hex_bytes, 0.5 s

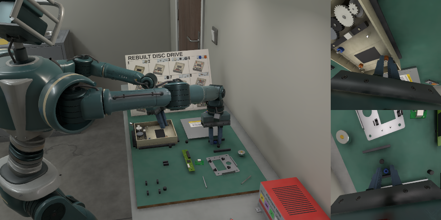R 185 737 1103, 2 98 -17, -99 -1 -15, 23. L -31 721 1220, 27 95 -16, 51 0 86, 12. Base. Camera 762, -2 47 88, 100 3 0

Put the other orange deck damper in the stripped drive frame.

7FF80180080D81A803EEC7FF7FE80B80880181AC1B800800800
